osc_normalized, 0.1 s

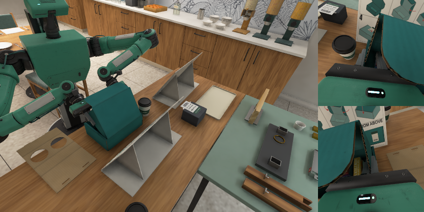R 627 -49 910, 84 15 -52, 16 -99 -3, 3. L 585 170 910, 83 20 -53, 26 -97 3, 32. Base. Camera 1252 -244 1529, -55 55 -63, 65 75 8

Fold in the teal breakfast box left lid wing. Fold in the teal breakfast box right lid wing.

[0.000, 0.000, 0.000, 0.000, 0.000, 0.000, 0.92, -0.003, -0.002, 0.000, 0.000, 0.000, 0.000, 0.42, 0.000, 0.000, 0.000]
